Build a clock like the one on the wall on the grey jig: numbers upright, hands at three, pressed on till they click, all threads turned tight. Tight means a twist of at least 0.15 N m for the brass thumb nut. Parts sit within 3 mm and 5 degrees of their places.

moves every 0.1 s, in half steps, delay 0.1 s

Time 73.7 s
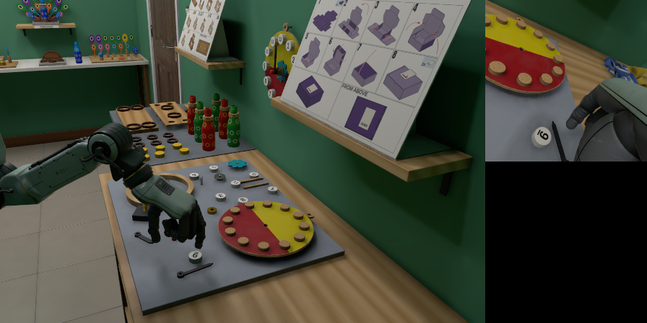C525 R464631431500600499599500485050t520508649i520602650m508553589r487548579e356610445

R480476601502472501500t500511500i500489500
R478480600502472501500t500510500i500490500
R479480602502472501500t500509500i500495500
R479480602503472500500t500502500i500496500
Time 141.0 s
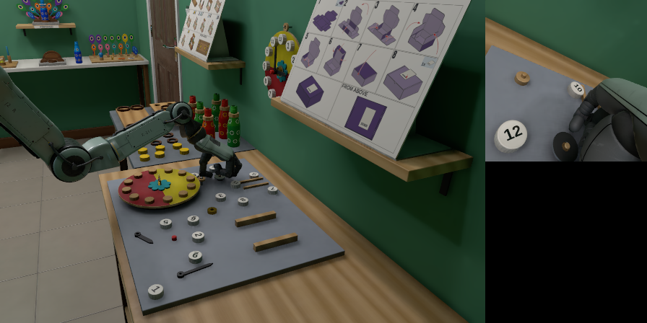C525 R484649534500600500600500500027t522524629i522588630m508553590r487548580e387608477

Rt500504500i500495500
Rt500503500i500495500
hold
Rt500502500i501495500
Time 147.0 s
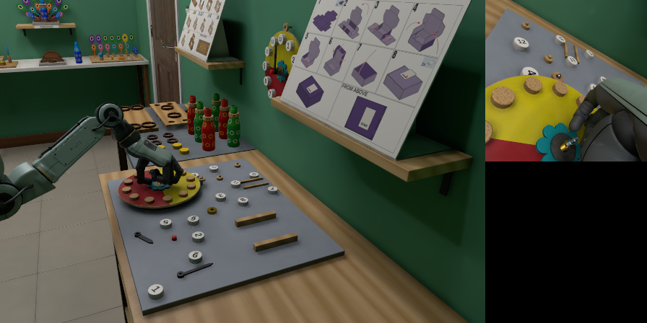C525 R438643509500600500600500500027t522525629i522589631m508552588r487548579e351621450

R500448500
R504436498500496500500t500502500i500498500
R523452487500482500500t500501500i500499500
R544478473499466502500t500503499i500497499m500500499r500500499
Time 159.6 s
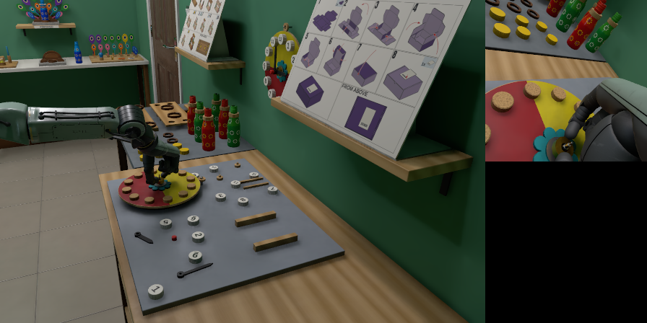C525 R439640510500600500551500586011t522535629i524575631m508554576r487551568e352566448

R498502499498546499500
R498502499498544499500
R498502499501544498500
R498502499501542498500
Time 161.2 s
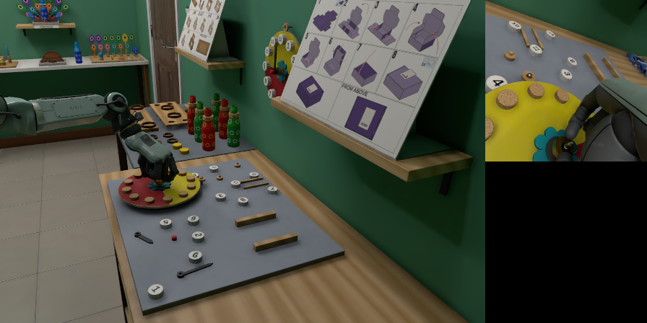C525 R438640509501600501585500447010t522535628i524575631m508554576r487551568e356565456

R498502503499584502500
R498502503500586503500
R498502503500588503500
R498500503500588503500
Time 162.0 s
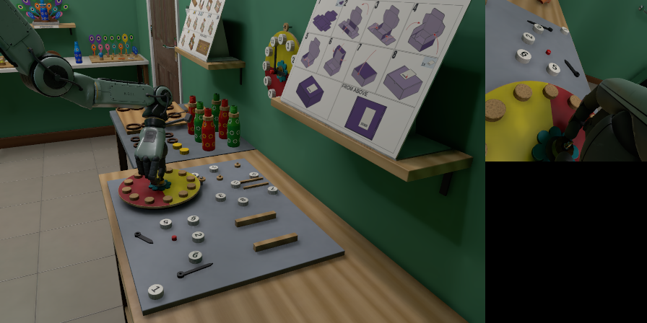C525 R437640510502600500471500404011t523535629i524575631m508554576r487551568e385550485

R500500500502522504500
R500500500500504503500
hold
hold
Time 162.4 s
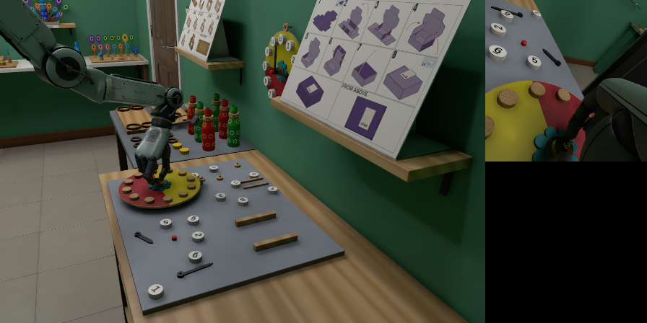C525 R437640510500600499462500408011t523535629i524575631m508554576r487551568e388548486

R500500500502492501500t500504498i500493497
R501502498502480501500t500502499i500497499
R501502498500452500500t499500500i501500500
R501502498500424500500t500499500i501501500
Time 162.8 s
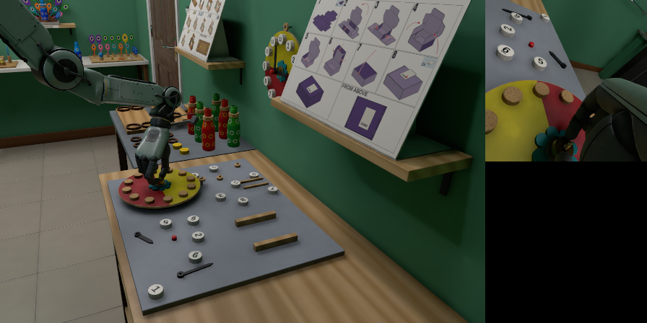C525 R437640510500600500479500402011t522535629i524575631m508554576r487551568e384551484

R501502498500410500500t500498500
R501502498498408499500i499502500
R501502498500408497500t500497500i499503500
R501502498501408498500t500497500i499504500
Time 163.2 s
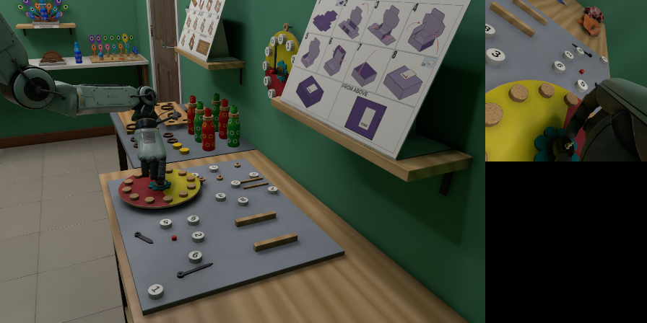C525 R438640510499600500545500411014t522533629i524578631m508554576r487551568e368560471

R502500497501408498500t500498500i500504500m500499503r500499502
R502500497501414498500i500502500m500498508r500499506
R501500498501420498500m500498509r500499506
R503500500501426498500i499500500m500499509r500499507
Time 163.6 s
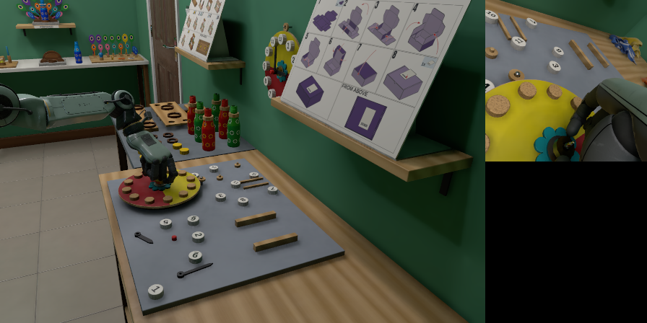C525 R438640509499600499590501456017t522531629i524581631m508552582r487550573e355565455

R503500500501434498500m500500506r500499506
R502500501501440498500m500501504r500499505
R502500501501442498500r500499503
R501500498501448498500m500500501
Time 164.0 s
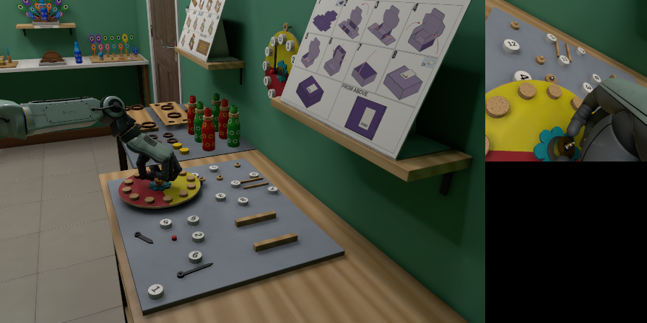C525 R439640510499600499600501497017t522531629i523581631m508552588r487549579e349566448

R501500498503454500500m500500501
R500500500503456500500
R502500501501458498500
R502500501500458500500
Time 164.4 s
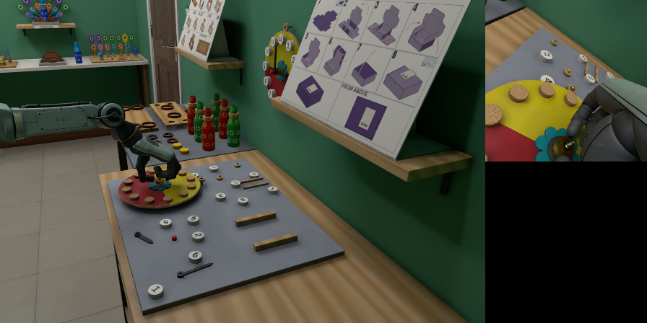C525 R439641510500600500593500536017t522531629i523581631m508553589r487548579e345566444

R502500501500458500500
R502500501500458500500
R500500500500458500500
R502500501500458500500
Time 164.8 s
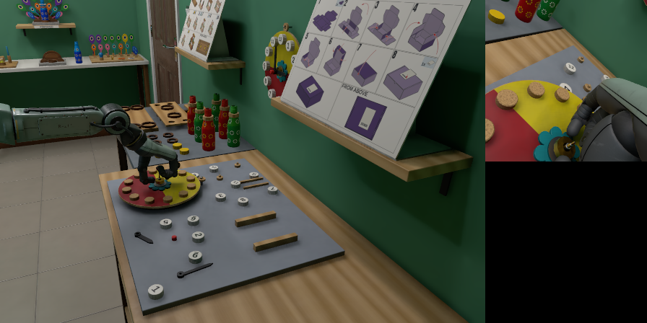C525 R439641510500600499577500564017t522531629i523581631m508553589r487548579e346566445

R502500501500456500500
R502500501502454501500
R502500501502450501500
R502500501500448500500
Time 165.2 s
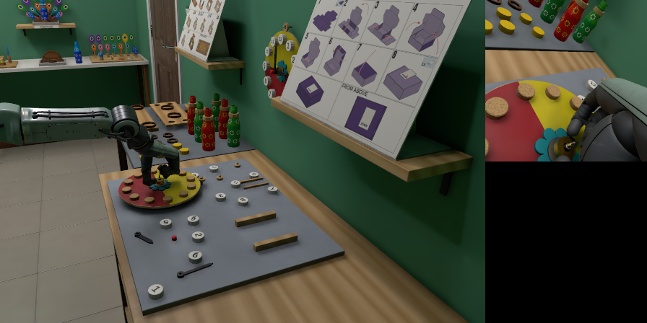C525 R439641510500600500555500584017t522531629i523581631m508553589r487548579e349566447

R500500500500446500500
R500500500500440500500
R500500503499432502500
R500502503499424502500
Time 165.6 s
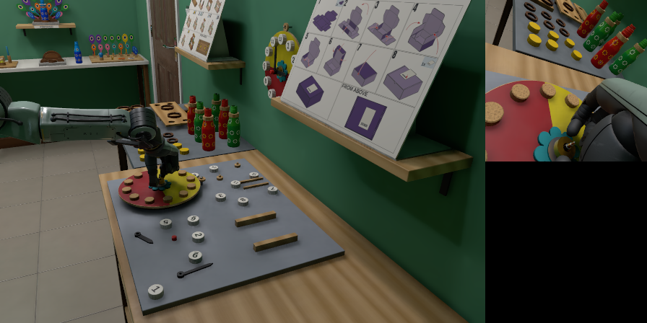C525 R439641511501600500507500600017t522531629i523581631m508553589r487548579e363564452

R500502503499418502500
R499500502499412502500
R499500502499406502500
R498500503497402500500t500501500i500499500
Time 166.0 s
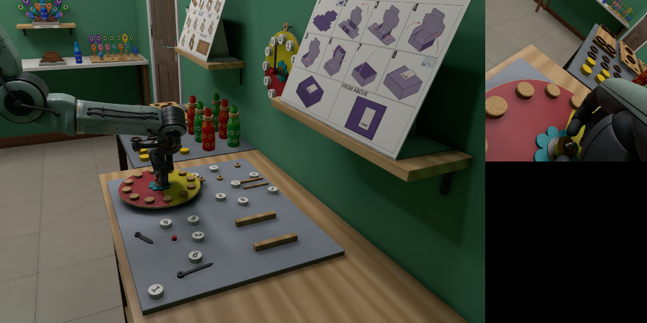C525 R439641511501600501452500588017t522531629i523581631m508553589r487548579e378560457

R496500502497400500500t500504500i501495500
R496500502497400500500t500505500
R497498500497432500500i501494500
R498498499497480500500t500498500i500499500
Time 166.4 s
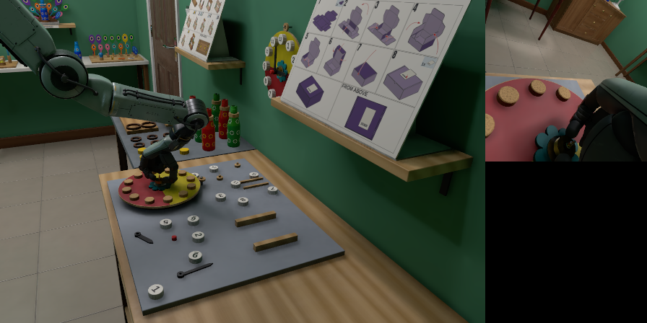C525 R439641512501600501406500534012t523534629i524577631m508553589r487548579e397550470

R500500497497530500500t500501499i500496498m500500499r500500499
R501500498499572502500t500504498i501494497m500500496r500500496
R502500497500592500500t500503499i500496498
R502502497500598500500i500498499m500500496r500500496
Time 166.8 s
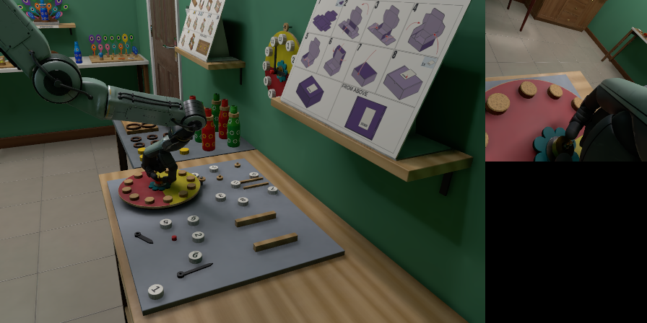C525 R439641511500600500421500561010t522534628i524575630m508553587r487548577e394552467

R502502497500596500500m500500496r500500497
R500502497501594498500m500500496r500501497
R500502497501592498500
R500502497501584498500t501503499i501496499m500500499r500501500
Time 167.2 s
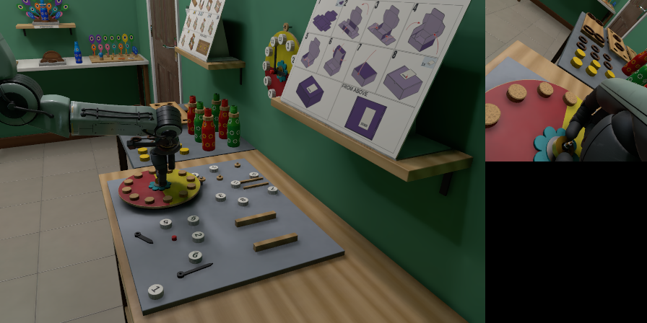C525 R439640511500600500489500599010t522535628i524575630m508553582r487549573e369563454

R498504499501574498500m500500501
R498504499501568498500
R498504499498560499500
R497504500498554499500
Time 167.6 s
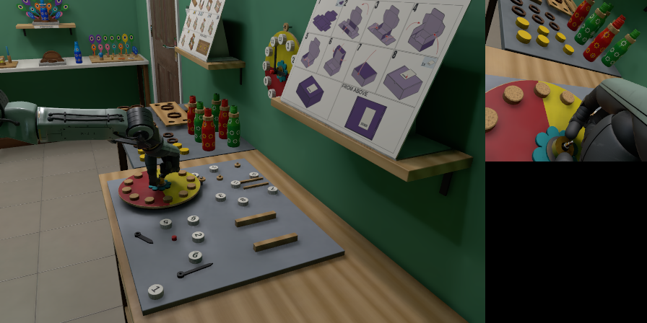C525 R440640510499600500539500592010t522535629i524575630m508553583r487550573e355565449

R497504500501550498500
R496504499501548498500
R496504499498546499500
R497504500498544499500
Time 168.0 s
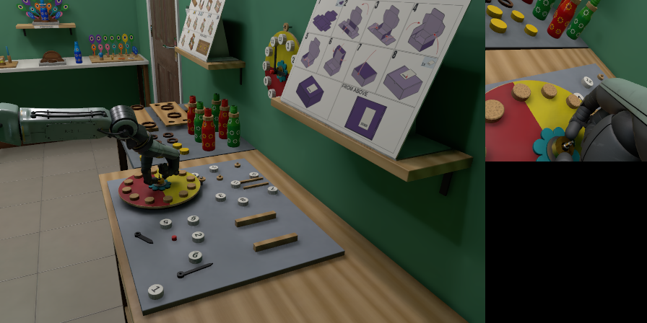C525 R439640510500600500570500572010t522535629i524575630m508553583r487550573e347566446

R497504500498544499500
R497504500498542499500
R497504500500542500500
R497504500500544500500
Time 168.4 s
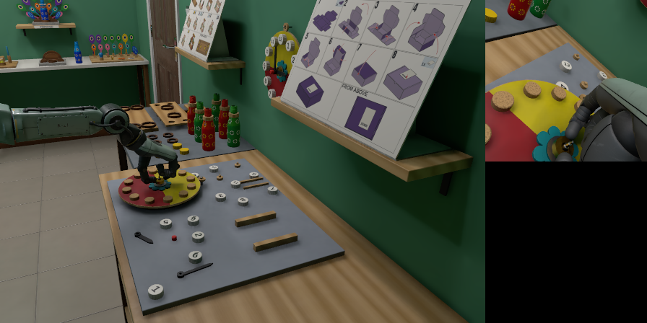C525 R439640509500600500589500546010t522535629i524575630m508553583r487550573e345566444

R497504500498544499500
R497504500498544499500
R497504500500544500500
R499504502500544500500
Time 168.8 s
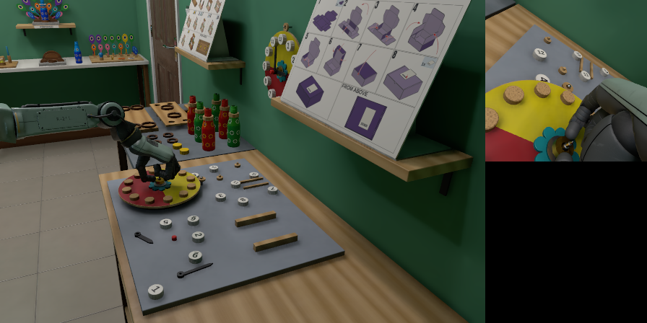C525 R439641509500600501598500518010t522535629i524575630m508553583r487550573e345566445

R499504502498548499500
R498504503497554500500
R498504503497558500500
R498504503500562500500
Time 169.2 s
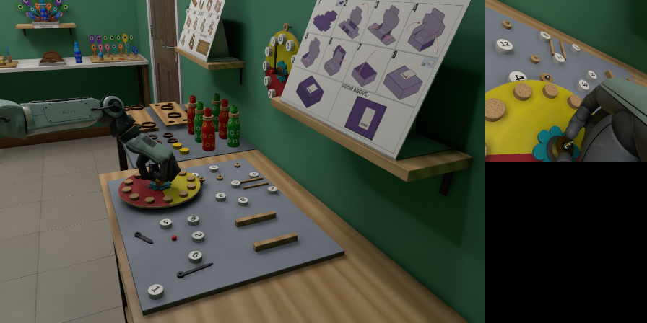C525 R438641509500600500598500480010t522535628i524576630m508553583r487550573e349566448

R498504503500570500500
R498504503499578502500
R498504503497584500500
R499504504497588500500
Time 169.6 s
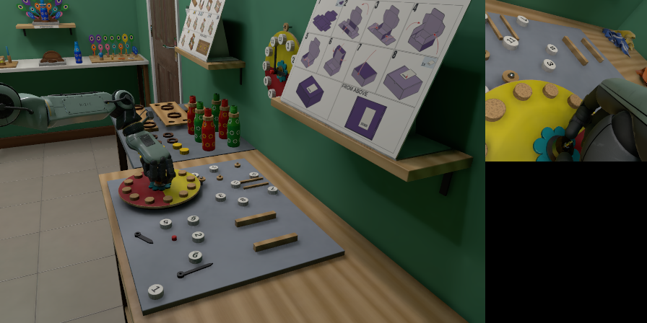C525 R438641509500600501573500432010t522535628i524576630m508553583r487550573e358564459

R499504504499592502500
R500504503499592502500
R500504503499592502500
R500504503499592502500
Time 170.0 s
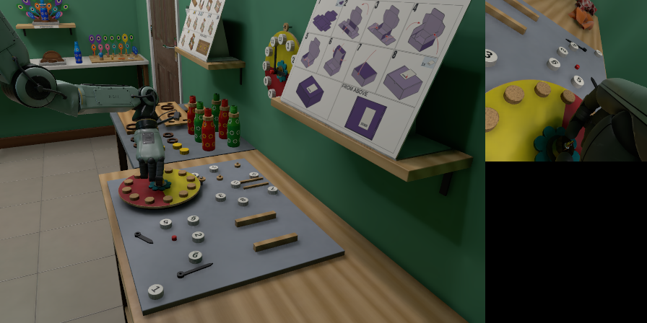C525 R437641510501600501505501400010t522535628i524576630m508553583r487550573e377555480

R500504503500588503500
R502502501500560503500
R502502501499524502500
R500502500499506502500t502503499i500496499
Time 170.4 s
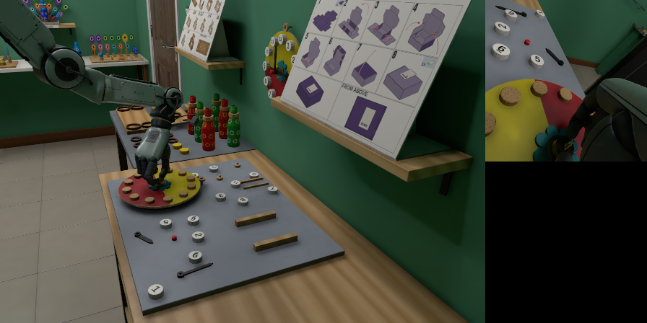C525 R437641511501600500462500407010t522535628i524576630m508553583r487550573e388549486

hold
Rt502502499i500497499
R501504498500492500500t500501500i500499500
R501504498500484500500t499500500i501500500
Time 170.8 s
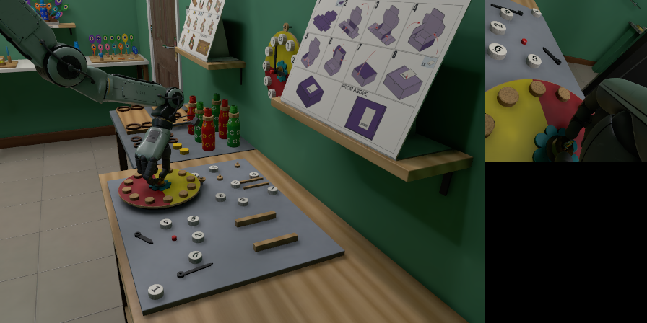C525 R437641511500600500462500408010t523535628i524576630m508553583r487550573e389548487

R501504498500458500500t499499500i500501500
R501504498500426500500i500501500
R500502497498410499500t500498500i500501500
R500502497500408497500t500497500i500502500
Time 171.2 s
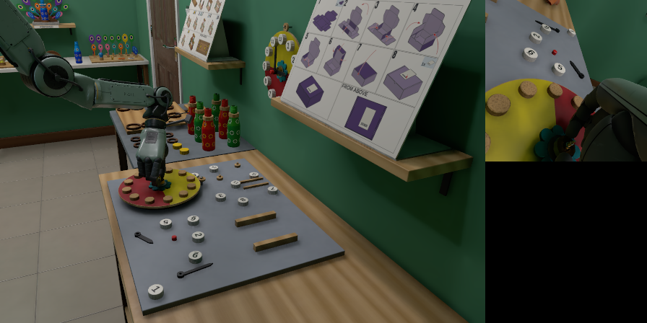C525 R437641510499600500509500400012t522534628i524578631m508553583r487550573e377555480

R501502498500408497500t500496500i500503499
R504500498500408497500t500498500
R504498498501408498500i500502500m500500501r500500501
R501498498501412498500m500500504r500499503
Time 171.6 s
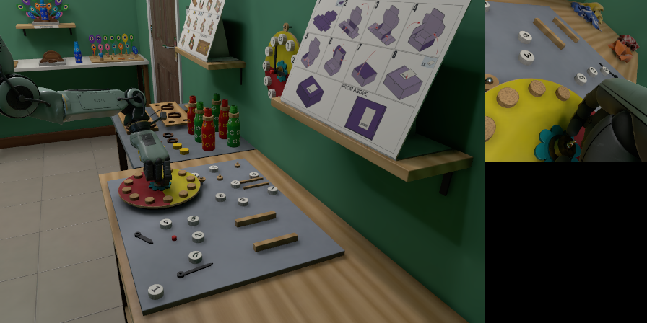C525 R438641510499600500564501423017t522531628i524580630m508553583r487550573e365562468

R501500498500418497500m500500505r500499505
R503500500501424496500i499500500m500500505
R503498500502432497500r500500503
R503498500501440498500r500500502
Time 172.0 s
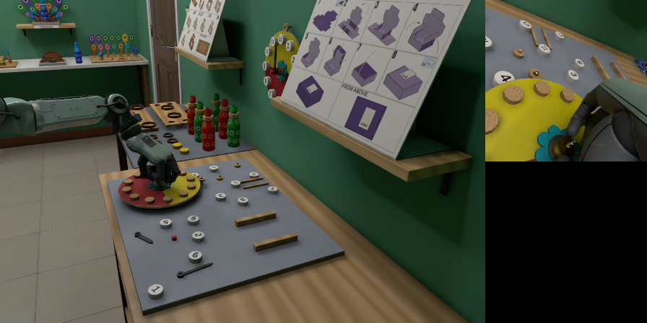C525 R438641509499600499596501473016t522531628i523581630m508553588r487549578e353565453

R502500501501442498500m500500501
R502500501501446498500
R502500501501452498500
R502500501501456498500
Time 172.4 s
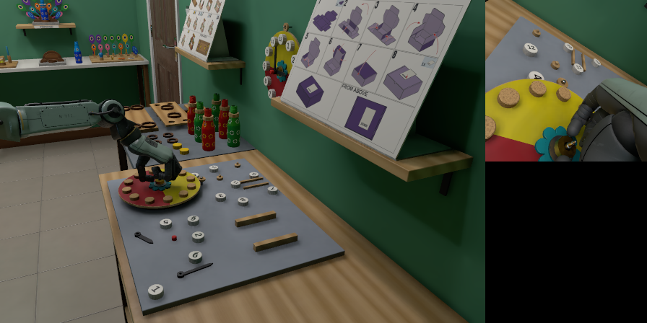C525 R439641510499600499599501515016t522531628i523581630m508553589r487549580e347566446

R502500501501458498500
R501500498500458500500
R501500498500458500500
R502500501500458500500
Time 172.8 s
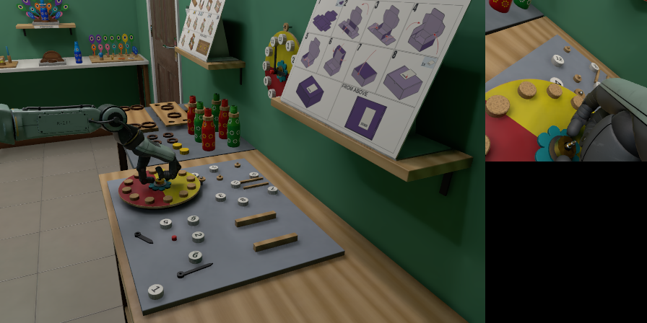C525 R439641510500600499587500549016t522531628i523581630m508553589r487549580e345566445

R502500501500458500500
R502500501502458501500
R502500501502458501500
R502500501500454500500
